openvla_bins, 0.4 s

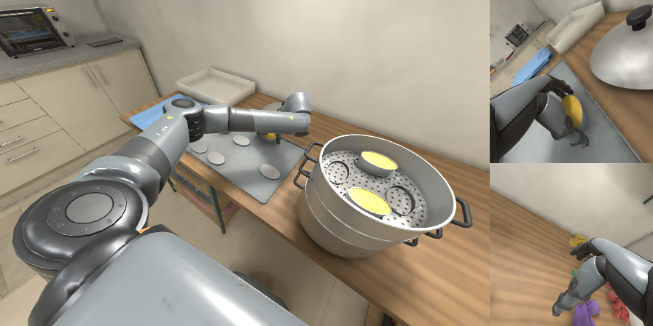R 556 120 152, 0 65 76, 82 -44 37, 96, tips 17 -13 122, 29 106 123, 6 107 125, -18 107 121. L 106 -123 729, -1 64 76, 73 52 -44, 88, tips 17 6 123, 28 -99 125, 6 -99 124, -13 -40 66. Base. Camera 503, 0 -66 -76

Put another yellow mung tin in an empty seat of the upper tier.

128 128 128 128 128 128 255 128 128 128 128 128 128 128 128 128 128 128 128 128 128 128 128 128 128 159 128 118 128 127 138 128 128 138 128 128 128 128 128 128 128
